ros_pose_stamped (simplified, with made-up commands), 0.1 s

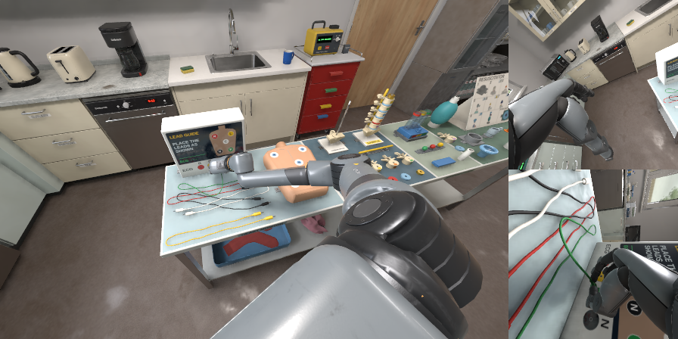R 669 -252 47, 61 -34 -72, 48 88 0, 0, tips 17 34 107, 25 54 108, 6 44 69, -13 41 62. L 520 295 599, 0 0 -100, -100 0 0, 96, tips 17 13 122, 29 -106 123, 6 -107 125, -18 -107 121. Base. Head -36 47. Camera 113 -46 662, 55 -40 -74, -59 -81 0
right_pose: {position: {x: 0.6694, y: -0.2517, z: 0.0468}, orientation: {x: 0.229, y: 0.898, z: -0.094, w: 0.363}}
right_gripper: {position: 0.0000}
right_thumb: {thumb_x: 0.0170, thumb_y: 0.0335, thumb_z: 0.1074}
right_index: {index_x: 0.0246, index_y: 0.0544, index_z: 0.1080}
right_middle: {middle_x: 0.0056, middle_y: 0.0439, middle_z: 0.0694}
right_ring: {ring_x: -0.0132, ring_y: 0.0406, ring_z: 0.0621}
left_pose: {position: {x: 0.5198, y: 0.2946, z: 0.5987}, orientation: {x: -0.707, y: 0.707, z: 0.000, w: 0.000}}
left_gripper: {position: 0.0960}
left_thumb: {thumb_x: 0.0169, thumb_y: 0.0127, thumb_z: 0.1219}
left_index: {index_x: 0.0291, index_y: -0.1060, index_z: 0.1235}
left_middle: {middle_x: 0.0056, middle_y: -0.1069, middle_z: 0.1246}
left_ring: {ring_x: -0.0180, ring_y: -0.1070, ring_z: 0.1210}
base: {forward: 0.0000, left: 0.0000, turn_left: 0.000}
head: {pan: -0.625, tilt: 0.828}

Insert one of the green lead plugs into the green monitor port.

right_pose: {position: {x: 0.6790, y: -0.2573, z: 0.0477}, orientation: {x: 0.230, y: 0.898, z: -0.095, w: 0.364}}
right_gripper: {position: 0.0001}
right_thumb: {thumb_x: 0.0180, thumb_y: 0.0405, thumb_z: 0.1054}
right_index: {index_x: 0.0247, index_y: 0.0509, index_z: 0.1064}
right_middle: {middle_x: 0.0056, middle_y: 0.0439, middle_z: 0.0664}
right_ring: {ring_x: -0.0132, ring_y: 0.0406, ring_z: 0.0591}
left_pose: {position: {x: 0.5211, y: 0.2944, z: 0.5982}, orientation: {x: -0.707, y: 0.707, z: 0.000, w: 0.000}}
base: {forward: 0.0001, left: 0.0000, turn_left: 0.000}
